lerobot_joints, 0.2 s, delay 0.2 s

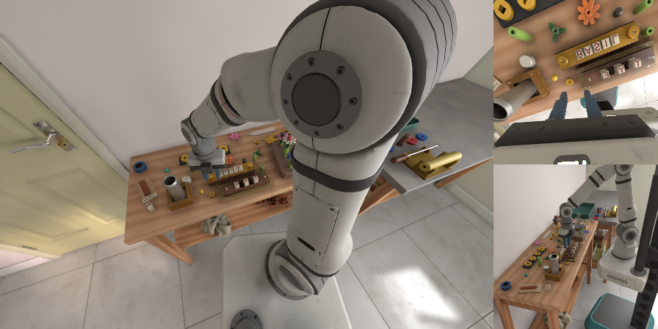R joints -40 7 127 0 46 41, 351 245 133, 0 0 -100, -1 -100 0, 32. Torso joints 443. Base. Camera -1 145 647, 61 -4 -79, -7 -100 0
{"j1.pos": -40.3, "j2.pos": 7.1, "j3.pos": 126.7, "j4.pos": -0.3, "j5.pos": 46.2, "j6.pos": 40.8, "grip.pos": 29, "t1.pos": 443.3, "forward.pos": 0.0, "left.pos": 0.0, "turn_left.pos": 0.0}

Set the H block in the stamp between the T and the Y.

{"j1.pos": -50.4, "j2.pos": 9.5, "j3.pos": 114.9, "j4.pos": 0.1, "j5.pos": 55.6, "j6.pos": 67.3, "grip.pos": 29, "t1.pos": 443.2, "forward.pos": 0.0, "left.pos": 0.0, "turn_left.pos": 0.0}
